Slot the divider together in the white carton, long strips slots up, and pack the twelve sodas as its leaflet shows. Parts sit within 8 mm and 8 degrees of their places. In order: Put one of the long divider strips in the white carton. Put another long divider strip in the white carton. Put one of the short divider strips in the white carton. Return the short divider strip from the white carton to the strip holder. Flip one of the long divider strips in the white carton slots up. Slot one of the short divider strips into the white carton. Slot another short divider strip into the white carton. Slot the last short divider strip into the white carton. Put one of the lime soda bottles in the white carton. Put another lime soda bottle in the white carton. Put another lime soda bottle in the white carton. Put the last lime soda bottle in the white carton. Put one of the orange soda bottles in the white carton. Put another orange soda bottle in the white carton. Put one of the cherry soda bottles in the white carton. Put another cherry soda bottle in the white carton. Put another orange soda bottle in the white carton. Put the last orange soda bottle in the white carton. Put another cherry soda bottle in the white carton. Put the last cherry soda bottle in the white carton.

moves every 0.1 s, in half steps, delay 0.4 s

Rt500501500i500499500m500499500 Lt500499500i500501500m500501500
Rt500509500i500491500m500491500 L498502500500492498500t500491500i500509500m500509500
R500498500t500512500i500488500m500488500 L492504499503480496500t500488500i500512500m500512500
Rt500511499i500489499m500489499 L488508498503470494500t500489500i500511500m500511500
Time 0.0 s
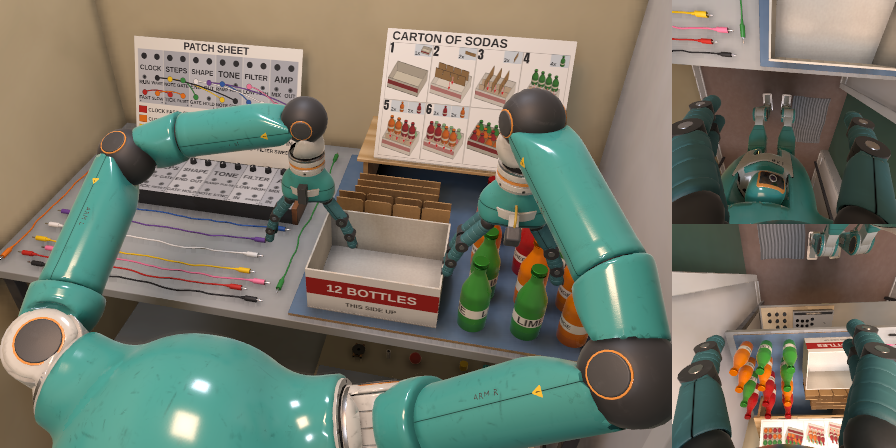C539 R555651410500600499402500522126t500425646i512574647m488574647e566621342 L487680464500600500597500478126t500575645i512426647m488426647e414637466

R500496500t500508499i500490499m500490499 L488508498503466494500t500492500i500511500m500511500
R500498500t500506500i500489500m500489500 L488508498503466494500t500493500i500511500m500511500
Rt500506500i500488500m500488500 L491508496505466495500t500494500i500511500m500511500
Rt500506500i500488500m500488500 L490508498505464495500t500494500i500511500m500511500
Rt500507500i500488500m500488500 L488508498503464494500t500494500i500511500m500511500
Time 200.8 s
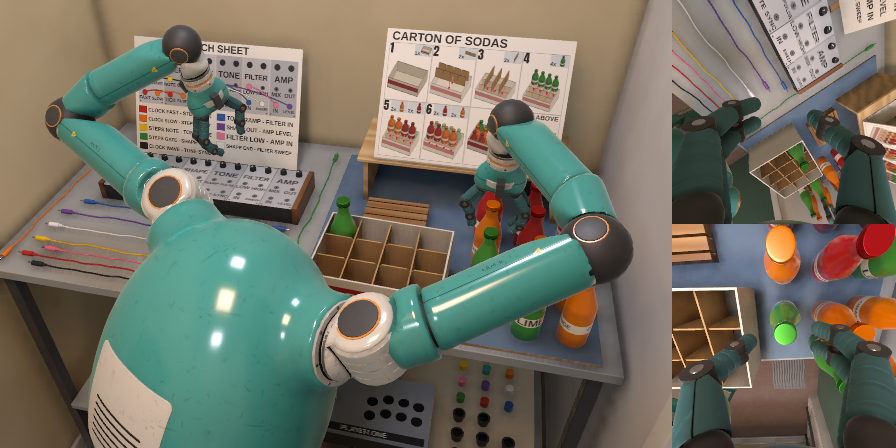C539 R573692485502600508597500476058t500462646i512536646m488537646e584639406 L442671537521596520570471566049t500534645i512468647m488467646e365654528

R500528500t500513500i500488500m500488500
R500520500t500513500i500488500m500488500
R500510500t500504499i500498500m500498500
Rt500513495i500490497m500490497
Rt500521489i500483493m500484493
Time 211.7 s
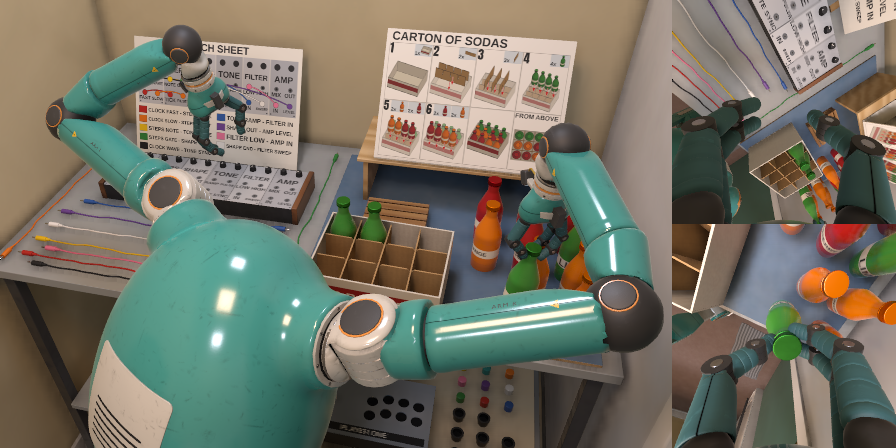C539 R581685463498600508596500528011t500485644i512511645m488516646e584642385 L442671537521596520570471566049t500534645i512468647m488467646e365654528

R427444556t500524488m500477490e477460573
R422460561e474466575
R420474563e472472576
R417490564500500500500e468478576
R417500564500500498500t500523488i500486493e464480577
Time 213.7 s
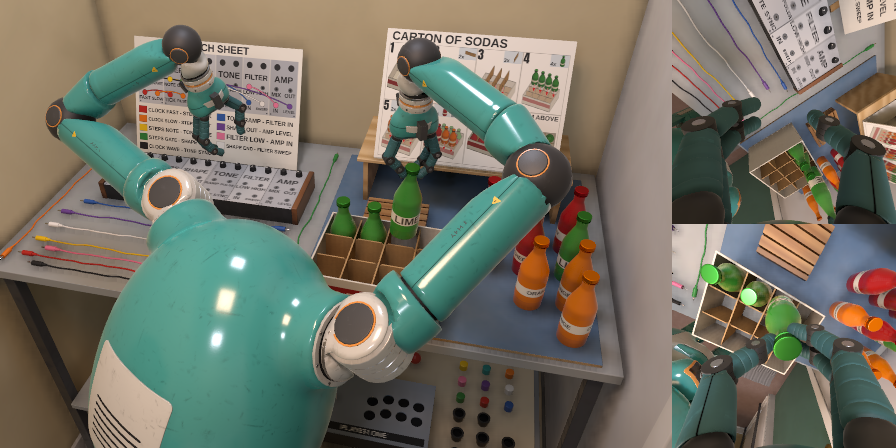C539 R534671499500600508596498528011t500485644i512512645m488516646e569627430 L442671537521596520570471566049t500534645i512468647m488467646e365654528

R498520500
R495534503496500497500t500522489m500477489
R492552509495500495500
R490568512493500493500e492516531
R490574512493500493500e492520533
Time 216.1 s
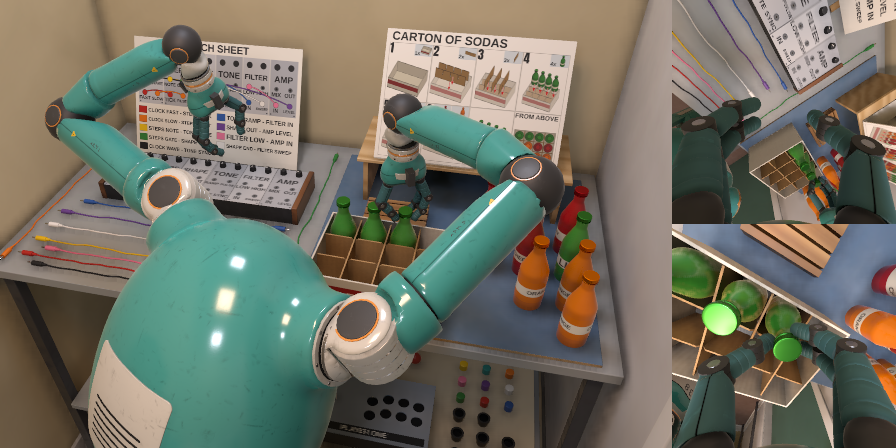C539 R532698502505600502596495528021t500480644i512517646m488521647e570635438 L442672537521596520570471566049t500534645i512468647m488467646e365654528

R597490493508532499500
R607502491508536499500t500499500i500498500e530508448
R609502491508536499500e525508454
R607502491508534499500e522510455
R605502490510534500500
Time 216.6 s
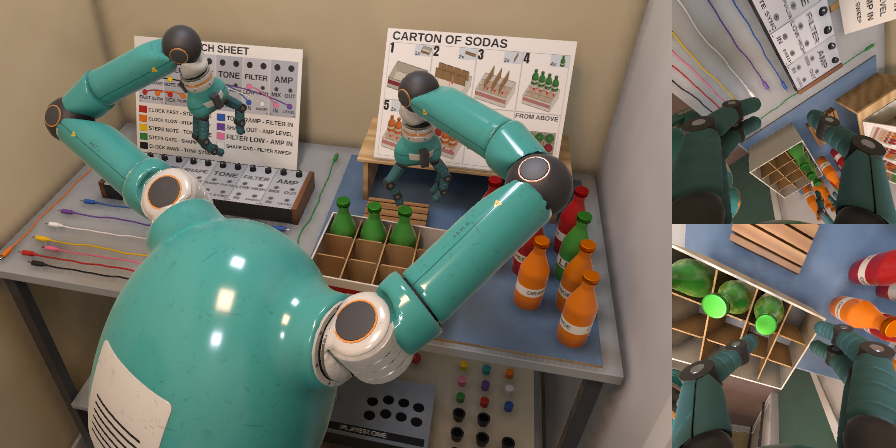C539 R543687501506600505599494515058t500463645i512539646m488537647e574633429 L442671537521596520570471566049t500534645i512468647m488467646e365654528

R607502493510536500500
R607504493508536499500
R607504491509534497500
R607502491511534498500
R607502491510536500500
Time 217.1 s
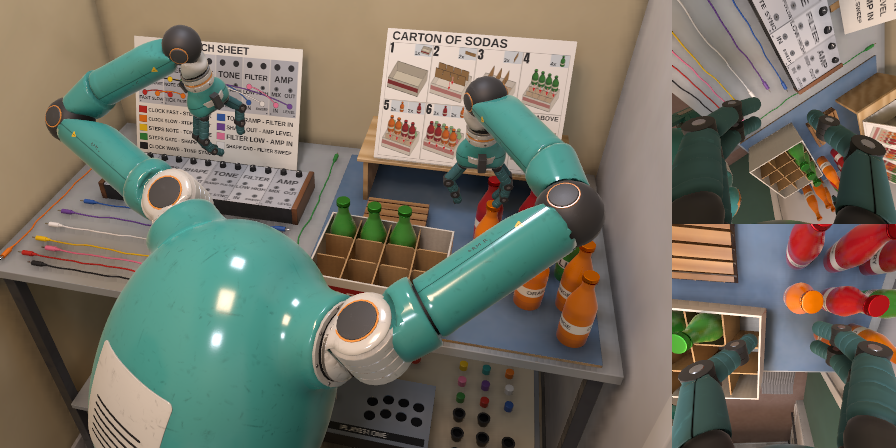C539 R573687499508599512598494481058t500462645i512538646m488537647e580637418 L442671537521596520570471566049t500534645i512468647m488467646e365654528

R607502493508536499500e502508498
R605502492509534497500
R595502493509532497500
R570514494506524499500
R541522497504514499500
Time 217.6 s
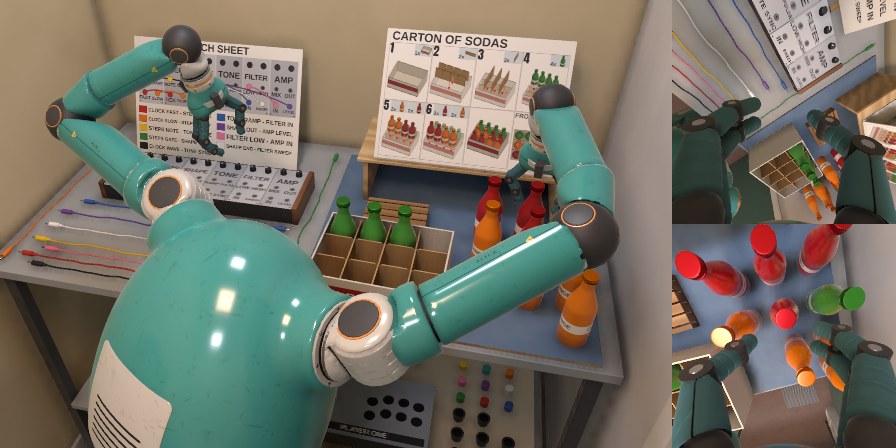C539 R606688497513598516584498446058t500462645i512538646m488537647e583641415 L442671537521596520570471566049t500534645i512468647m488467646e365654528

R516516499
hold
hold
R496514501t500504500i500496500m500496500
R494526501500500498500t500512500i500488500m500488500
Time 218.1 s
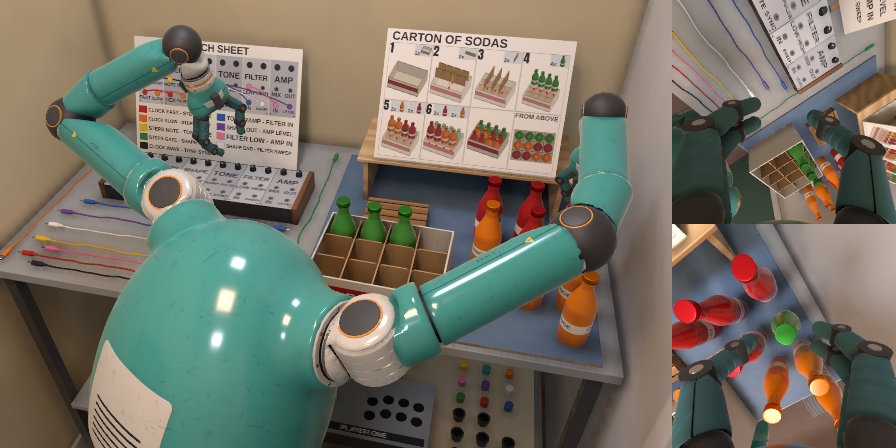C539 R623692496517597518572500431058t500462645i512538646m488537647e584644417 L442671537521596520570471566049t500534645i512468647m488467646e365654528

R494534501t500512500i500488500m500488500
R496534501t500512500i500488500m500488500
R500528500t500512500i500488500m500488500
R500520500t500512500i500488500m500488500
Rt500503499i500498499m500497499
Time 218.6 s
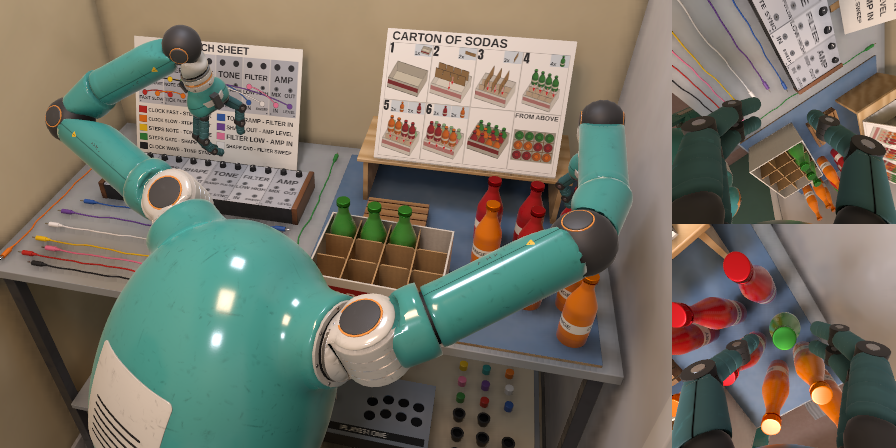C539 R622695496518597519572500431044t500469645i512531646m488530647e585645415 L442671537521596520570471566049t500534645i512468647m488467646e365654528

Rt500512495i500491497m500490496
R500502500t500522489i500484493m500483492
Rt500529484i500477490m500477490
Rt500527485
hold
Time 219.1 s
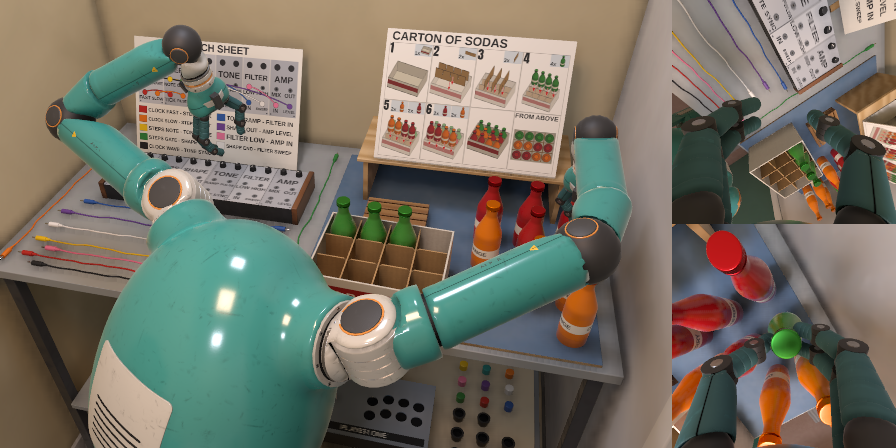C539 R621701496518597519573500431018t500482645i512518646m488517647e585647415 L442671537521596520570471566049t500534645i512468647m488467646e365654528

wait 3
R500496500
R500480500500502500500
R500458502
R498426502500504500500
R496402499500506500500
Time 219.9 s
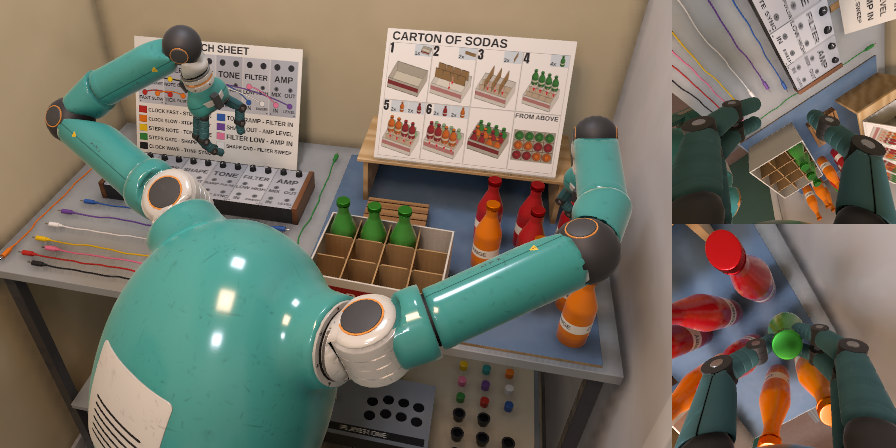C539 R621701496518597518572499431013t500486644i512516645m488516645e585647415 L442671537521596520570471566049t500534645i512468647m488467646e365654528

R498390498500506500500
R498390498500504500500
R494392499500506500500e467454535
R486396500498506500500e460452540
R463404502498508500500e462454530
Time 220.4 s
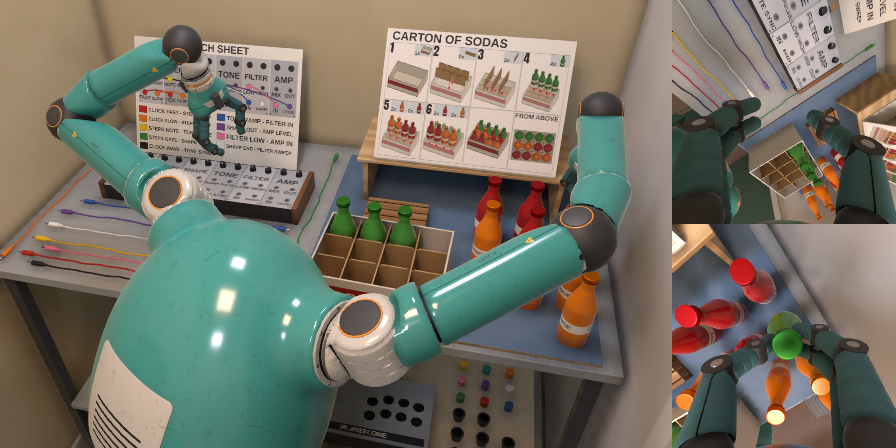C539 R622684496519597518570499428013t500486644i512516645m488515646e581640419 L442671537521596520570471566049t500534645i512468647m488467646e365654528

R438424503498508500500e470460507
R416452503498508498500
R402480503498508500500
R396498502500506500500
R396506504500506500500
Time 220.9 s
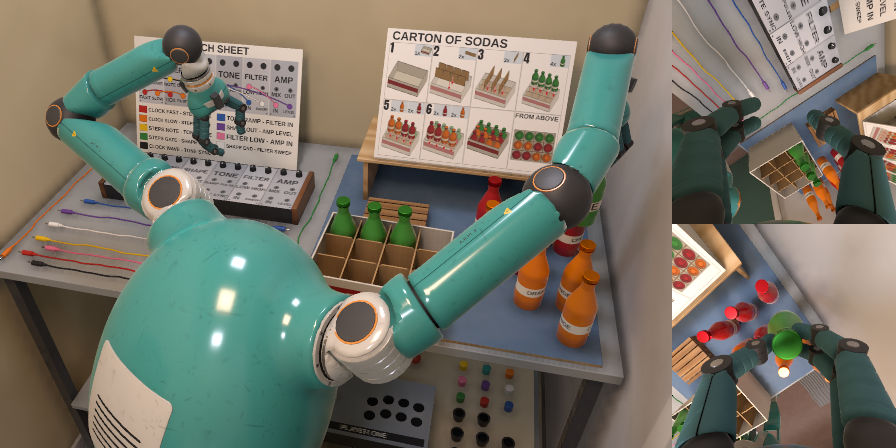C539 R616657496520597516565499424013t500486644i512516645m488515646e573628425 L442671537521596520570471566049t500534645i512468647m488467646e365654528

R394506503500506502500
R394508503500506502500
R394506503500506500500
R394508503498506502500e478478510
R396508504498506502500e475476514
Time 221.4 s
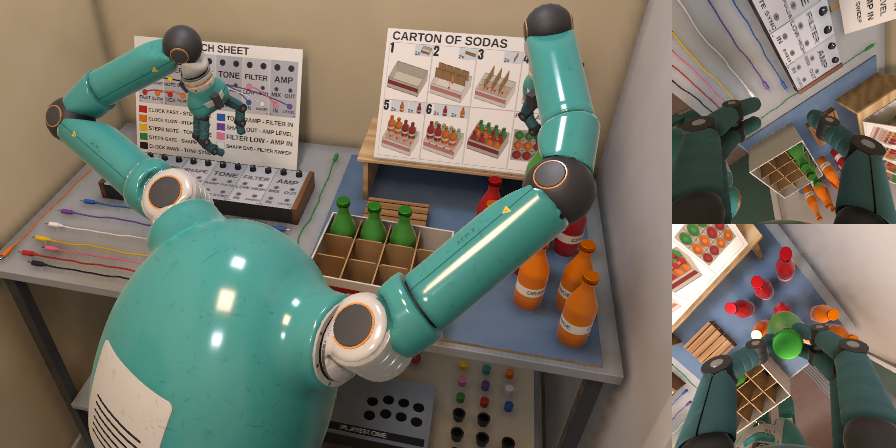C539 R589654497522597514560498420013t500486644i512516645m488515646e572623419 L442671537521596520570471566049t500534645i512468647m488467646e365654528

R398514504500506500500e476482518
R412536505500506500500e484492520
R430558504498506502500e492502521
R461556503500506502500
R486544501
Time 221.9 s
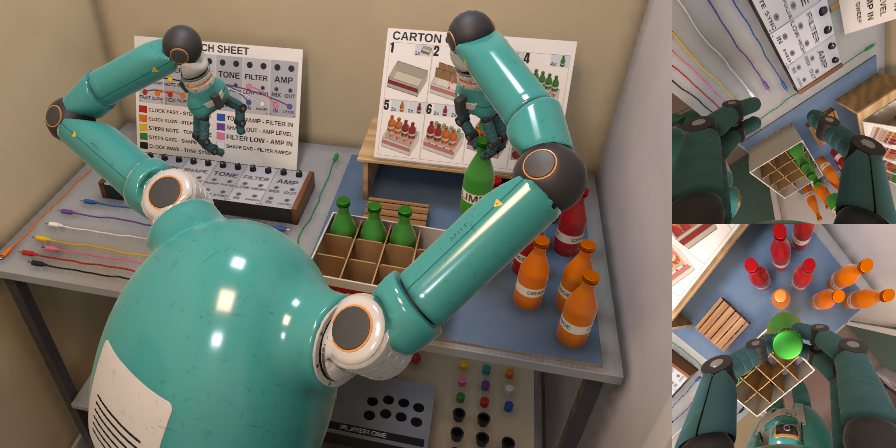C539 R560657497523597512555497417013t500486644i512516645m488515646e566618421 L442671537521596520570471566049t500534645i512468647m488467646e365654528

R498524500t500525487i500477490
hold
hold
hold
R491504494
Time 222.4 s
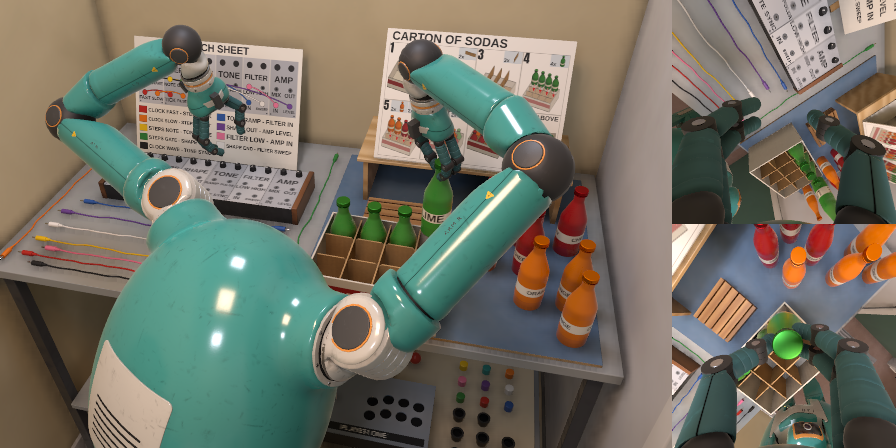C539 R547670498523597510552497414013t500486644i512516645m488515646e566620425 L442671537521596520570471566049t500534645i512468647m488467646e365654528

R485510491
R489510494
R496510497
R500512500
R500512500
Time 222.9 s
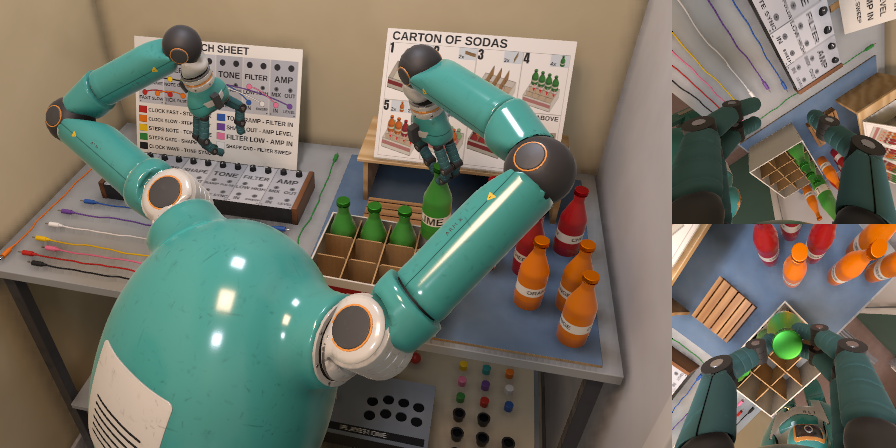C539 R546671497523597510552497414013t500485644i512516646m488515646e567620424 L442671537521596520570471566049t500534645i512468647m488467646e365654528

R498516500
R500522500
R504538501497500504500
R508564503495500507500
R511598506494500509500t500526486i500479491e522538512
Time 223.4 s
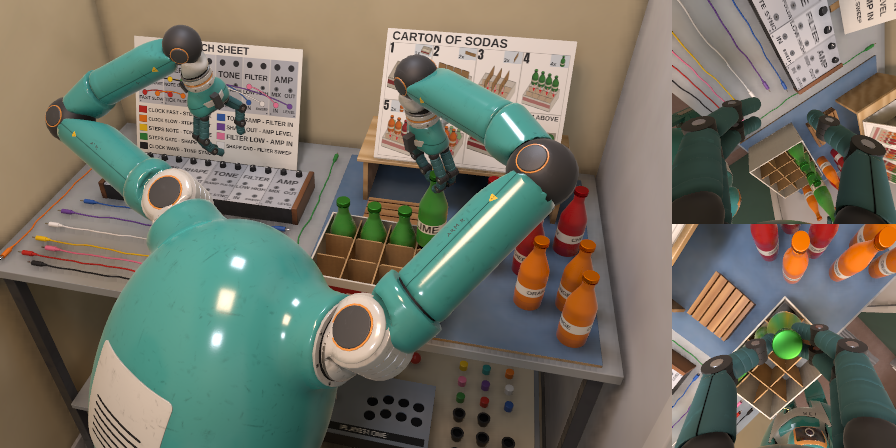C539 R545675497523597511552497414013t500486644i512516646m488515646e568621425 L442671537521596520570471566049t500534645i512468647m488467646e365654528

R509622508494500511500e526546515
R501500506500500500500t500521489i500475490m500471488 L501502504
hold
hold
R498504500502500500500
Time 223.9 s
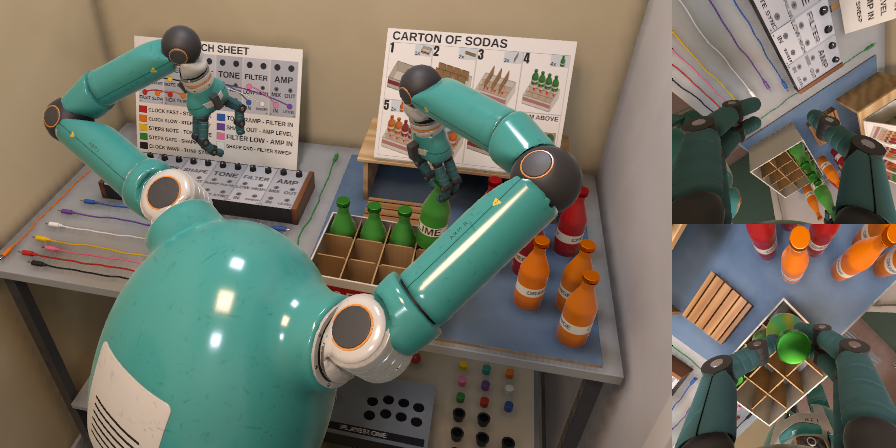C539 R547679497521597510551498414014t500490641i512519646m488522647e569623425 L442672536521596520570471566049t500534645i512468647m488467646e365654528

hold
R498502502 L500500502
R496490501
R492476499t500523487i500476490m500473489
R488464498502498498500
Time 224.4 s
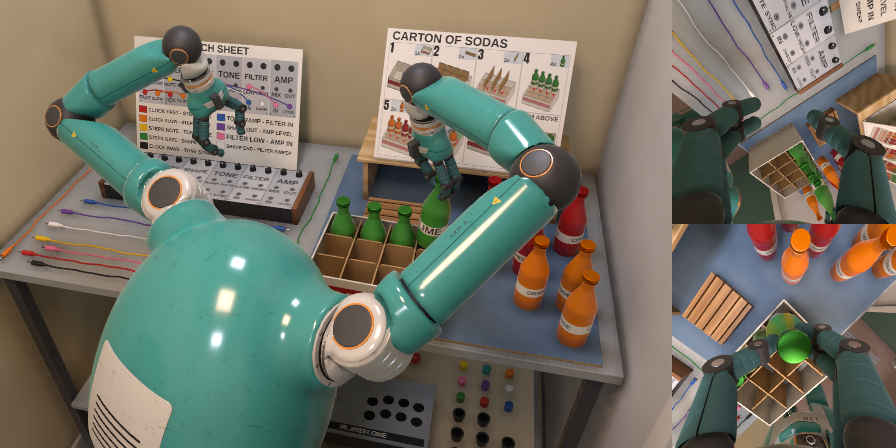C539 R547678497522597510551498414014t500489642i512519646m488521647e569623425 L442672536521596520570471566049t500534645i512468647m488467646e365654528

R488464498
R494478499500500498500
hold
hold
hold
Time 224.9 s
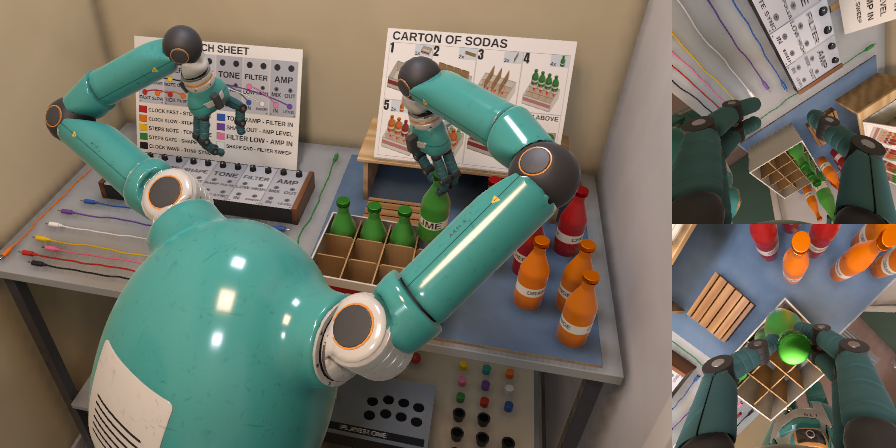C539 R545674497522597511552498415013t500489642i512518647m488519647e568621425 L442672537521596520570471566049t500534645i512468647m488467646e365654528

R502500502494500499500t500524486m500476490
R505504505486500498500
R509506508484500497500
R509506506486500498500
R506502503492500499500
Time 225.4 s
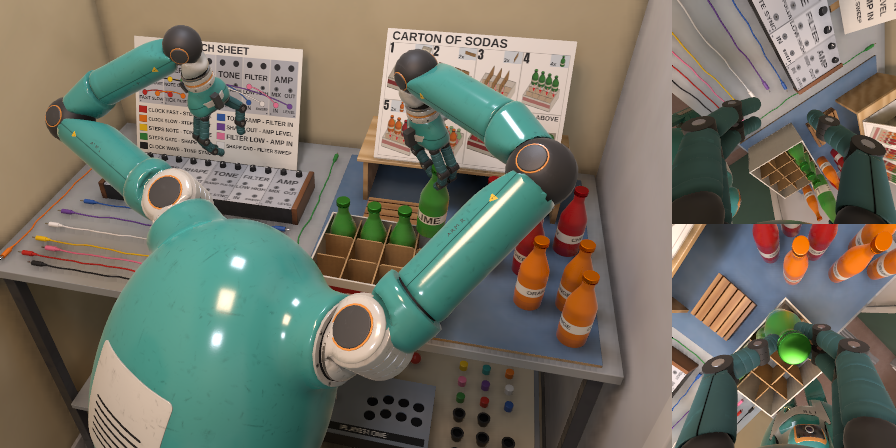C539 R545672497523597510552497414013t500489642i512518647m488519647e567621426 L442672537521596520570471566049t500534645i512468647m488467646e365654528

hold
hold
R498504498
R498512498
R500516498
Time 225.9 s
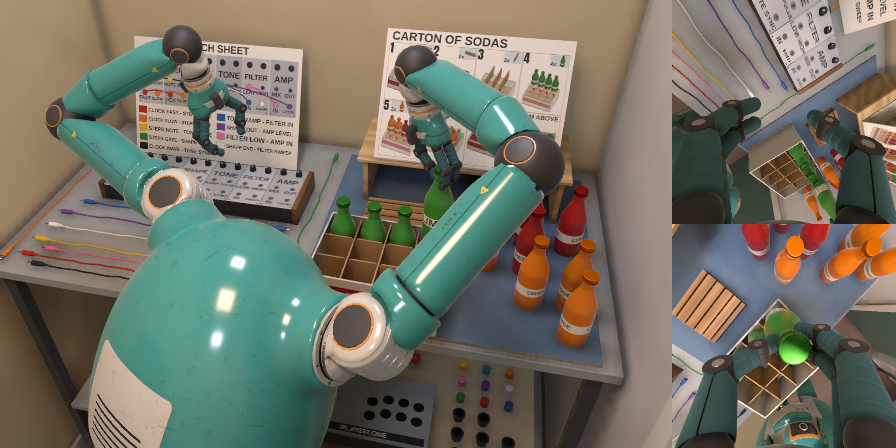C539 R547674498524597500551487415013t500489642i512518647m488519647e565621431 L442672537521596520570471566049t500534645i512468647m488467646e365654528

R500516500
R500518500
R500524500498500500500
R500538500e503508507
R498554502e506514509
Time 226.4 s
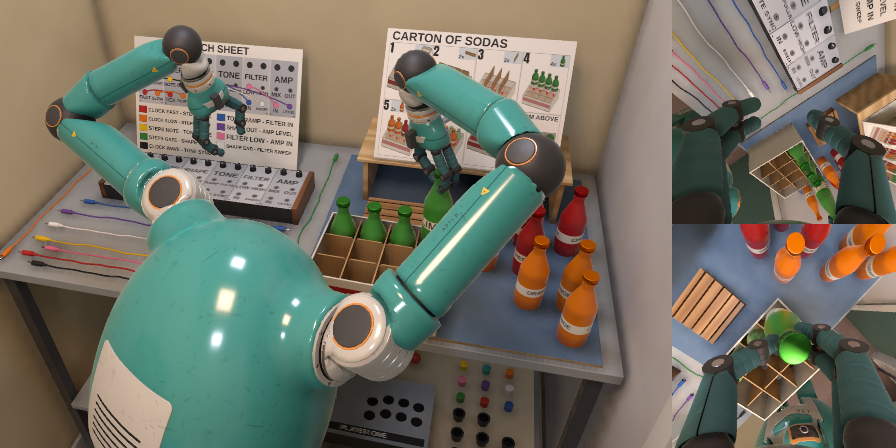C539 R547677498524597500551487415013t500489642i512519647m488519647e566623431 L442672537521596520570471566049t500534645i512468647m488467646e365654528

R498568502e510524514
R500576502498500500500e512528514
R500564502e507524516
R498546502
R498530500
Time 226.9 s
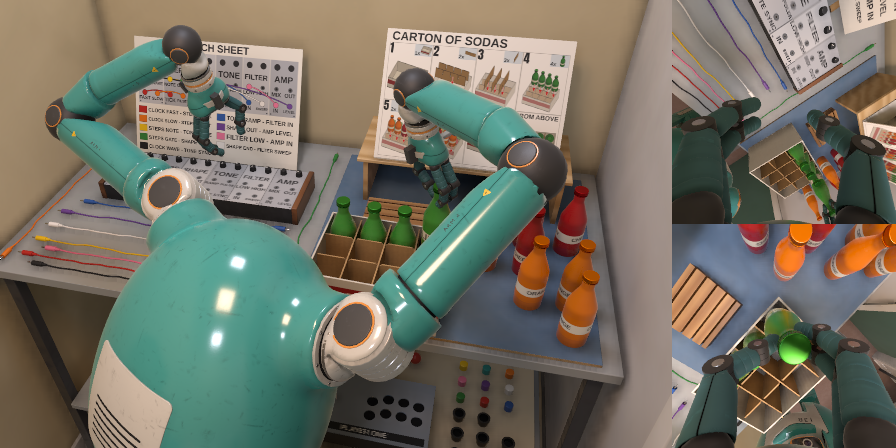C539 R547688498524597499551486415013t500489642i512519647m488519647e568627433 L442672537521596520570471566049t500534645i512468647m488467646e365654528

R500518498
R500506500
hold
hold
R500504498t500513494i500487496m500488497
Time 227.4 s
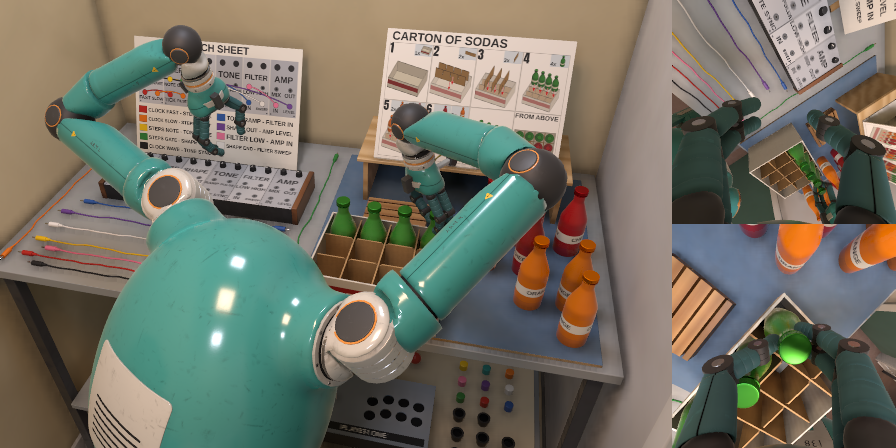C539 R547702498525597498551485415013t500489642i512519647m488519647e569632435 L442672537521596520570471566049t500534645i512468647m488467646e365654528

Rt500499500i500499500m500499500
R500502500t500498500i500501500m500501500
Rt500497500i500502499m500503499
R500502498t500497500i500503499m500504499
R500498498t500490502i500507500m500508500
R500486500t500477502i500517499m500515500
R500470500t500478502i500515500
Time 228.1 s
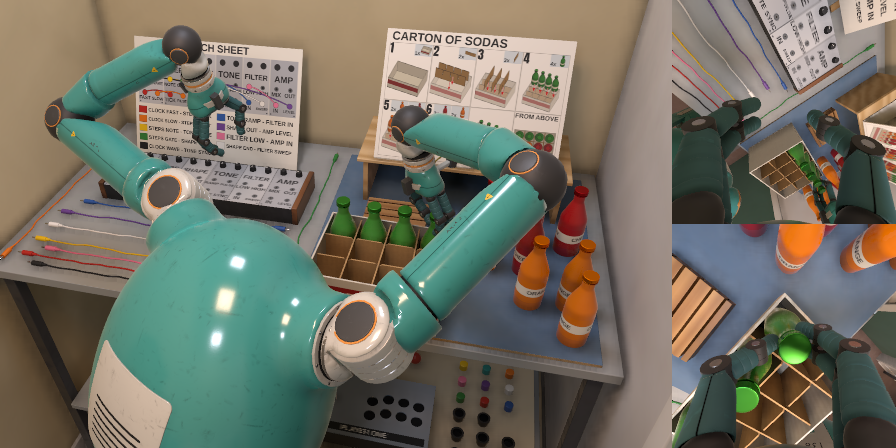C539 R547703498524597498551485415018t500486642i512521647m488522647e569632436 L442672537521596520570471566049t500534645i512468647m488467646e365654528

R500446500502496502500t500486502i500509500
R506432501501492504500t500495501
R533448506503488509500
R564472516502484513500
R584494521501482514500
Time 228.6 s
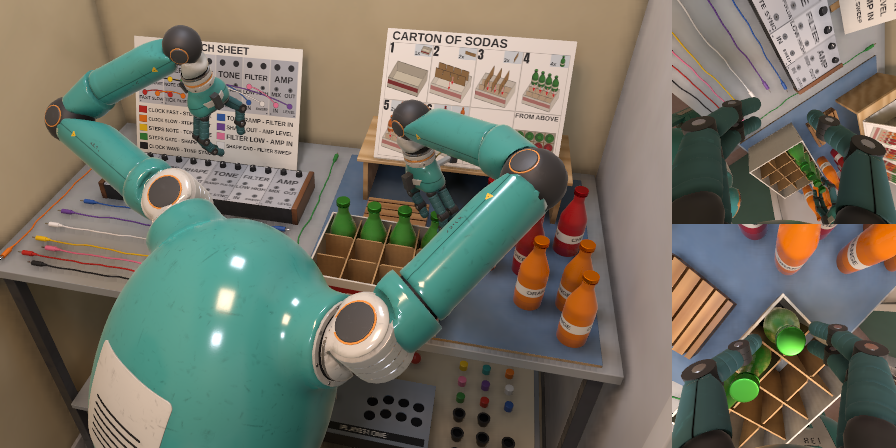C539 R547696498524597499552486416056t500463645i512537647m488536647e569630434 L442672537521596520570471566049t500534645i512468647m488467646e365654528

R589508524502482513500e523526486
R587514524504484511500
R579512522504486509500
R562510517503488507500
R541506511501492504500
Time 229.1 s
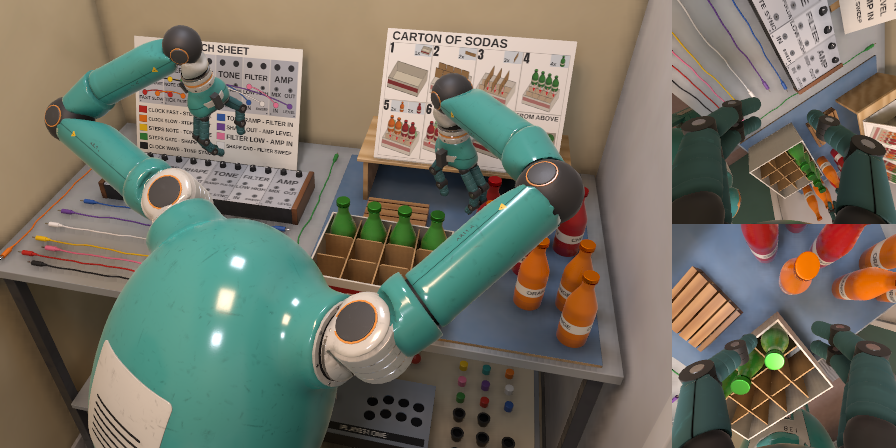C539 R564689503513599503565494424058t500462646i512537647m488537647e574633428 L442672537521596520570471566049t500534645i512468647m488467646e365654528

R519504505
hold
hold
hold
R500512500500498500500t500504500i500496500m500496500
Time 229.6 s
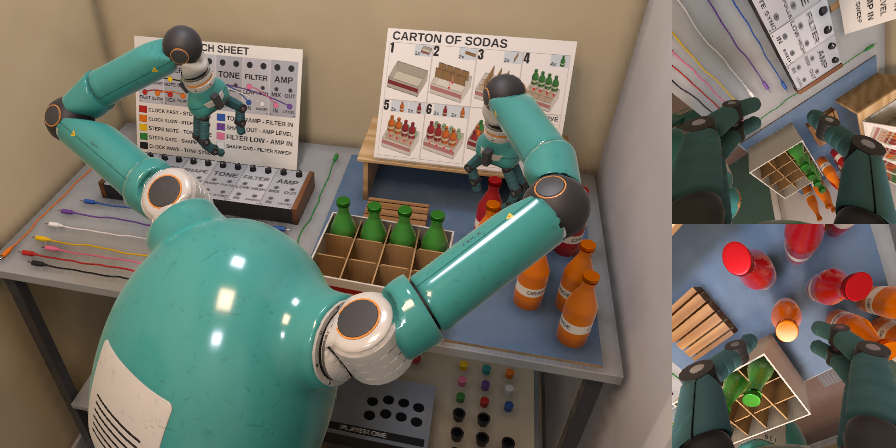C539 R578692507506600506572500431058t500462646i512537647m488537647e577639429 L442672537521596520570471566049t500534645i512468647m488467646e365654528

R500524500t500512500i500488500m500488500
R500532498t500512500i500488500m500488500
R500534500t500512500i500487500m500488500
R500530500t500512500i500487500m500488500
R500520500t500512500i500487500m500488500
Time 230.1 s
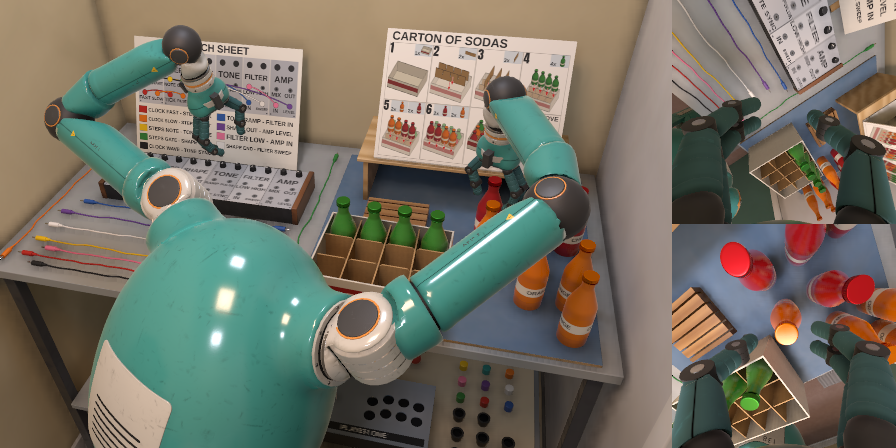C539 R578695507506600506573500431044t500469646i512530647m488530647e578640429 L442672537521596520570471566049t500534645i512468647m488467646e365654528

R500510500t500504499i500496499m500497499
Rt500512495i500490496m500491497
R500502500t500520490i500484493m500486494
Rt500525487i500480491m500481492
Rt500519491i500484493m500486494
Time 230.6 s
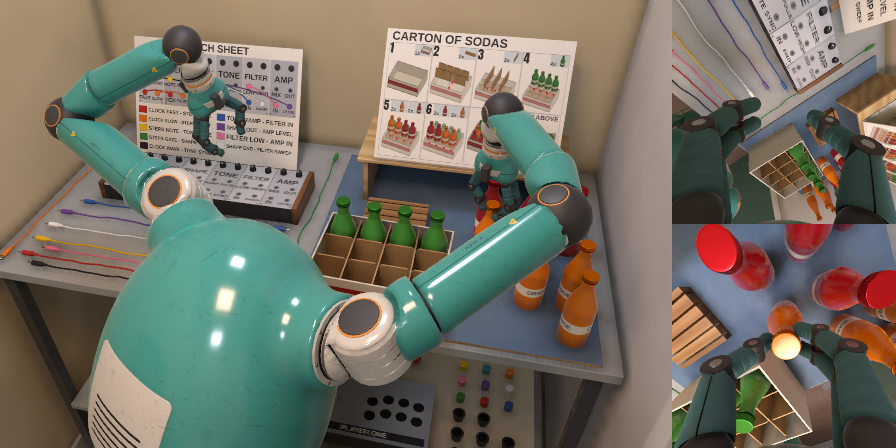C539 R578701507506600506572500431017t500483645i512517647m488517646e579642428 L442672537521596520570471566049t500534645i512468647m488467646e365654528

Rt500517492i500485494m500487495
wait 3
R500496500
R500480500
R500456500t500519490i500484493m500486494
R498426500t500522489i500481492m500484493
R494402499t500524487i500479491m500481492
R486390498t500526486i500478490m500480491e470448509
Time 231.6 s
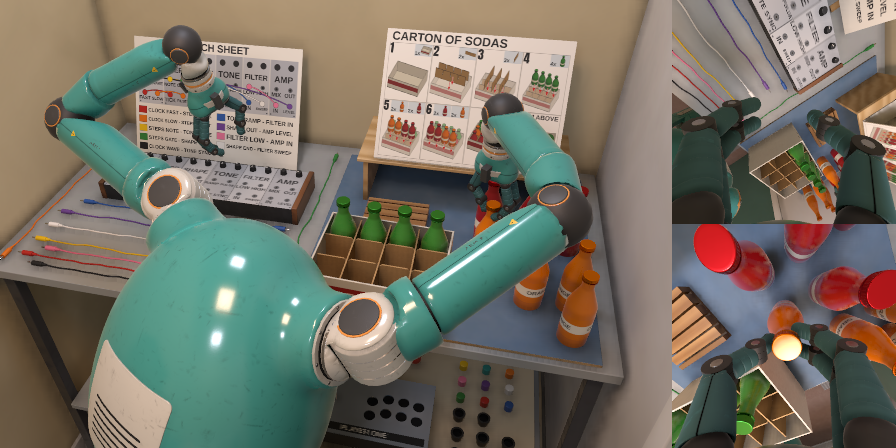C539 R578698507506600506572500431013t500485644i512516646m488515646e579642429 L442672537521596520570471566049t500534645i512468647m488467646e365654528

R474396495498500500500t500527485i500476489m500479491
R455404492
R437412491498500500500
R429420489
R425422489t500526486i500477490m500480491
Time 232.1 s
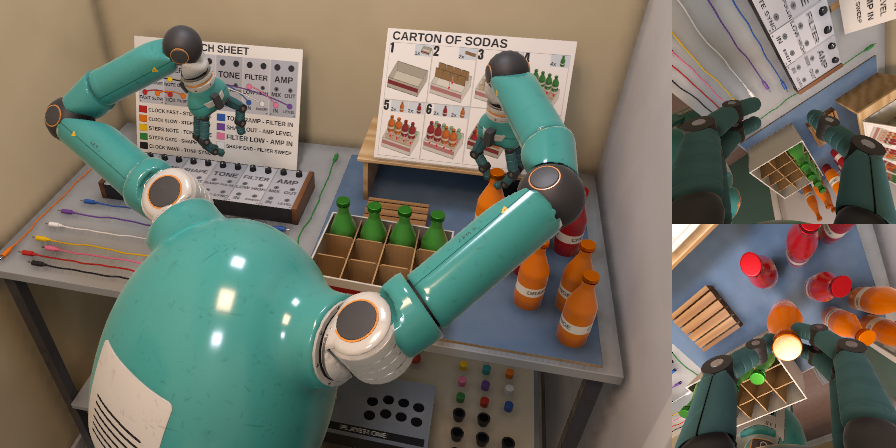C539 R575675506506600506572499431012t500486644i512515646m488515645e573631430 L442672537521596520570471566049t500534645i512468647m488467646e365654528

R419432489498500500500
R411444488
R403462487
R399478486498500500500t500525487i500478490e467470504
R397498486e471476505
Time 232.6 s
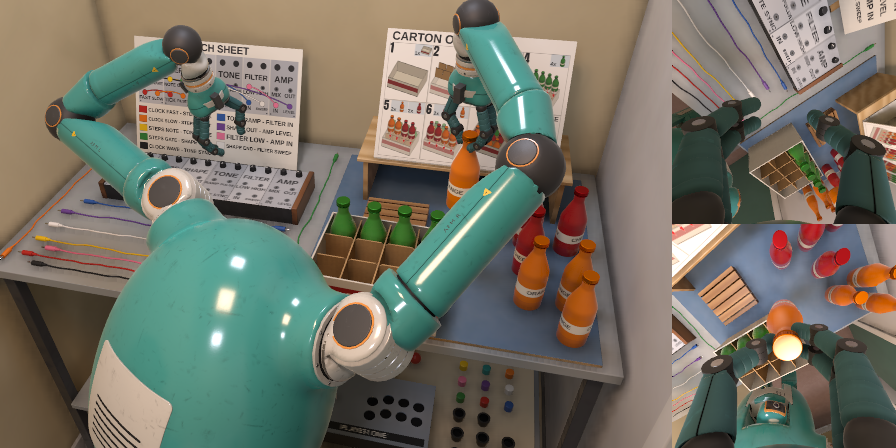C539 R556653504507600505572498431012t500486644i512515646m488515646e563621431 L442672537521596520570471566049t500534645i512468647m488467646e365654528

R397512486498500502500e474482508
R397522486e474488512
R397522486e469486515
R397524486e466488520
R401526486498498500500e462488522
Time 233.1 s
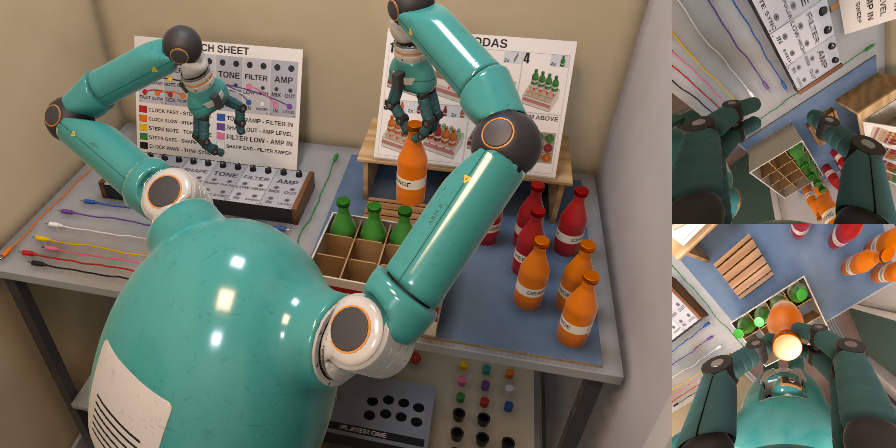C539 R525650499507600503572497431012t500486644i512515646m488515646e555614433 L442672537521596520570471566049t500534645i512468647m488467646e365654528

R415546489e471500527
R434560492498500502500e490520535
R464558496e505528531
R490544500t500524488m500481492
R500522500
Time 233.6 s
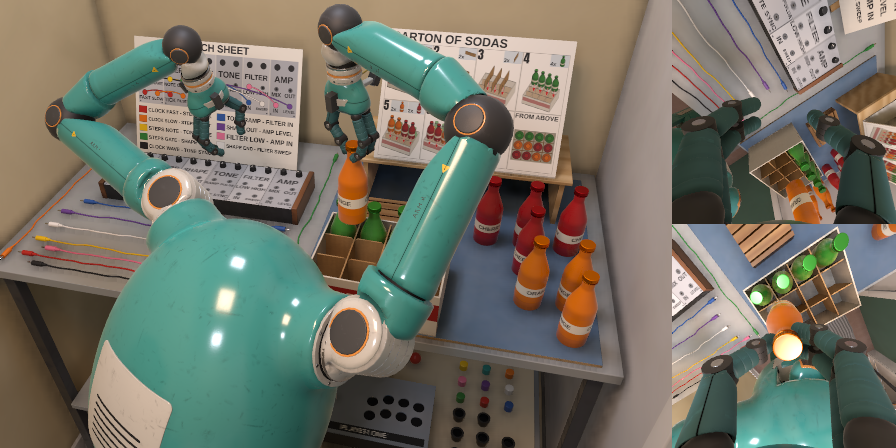C539 R501659495508600502573496431012t500486644i512515646m488515646e546611439 L442672537521596520570471566049t500534645i512468647m488467646e365654528

R500506500
hold
hold
R501506504
R501516508
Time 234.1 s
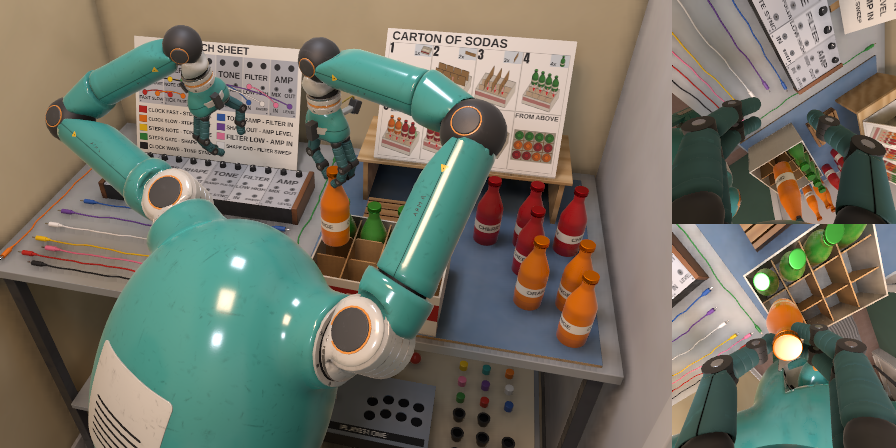C539 R496669495507600501573496431012t500486644i512515646m488515646e547616443 L442672537521596520570471566049t500534645i512468647m488467646e365654528

R499516506
R500510502
R500510500t500523489i500479491m500482492
R500514500
R500516500
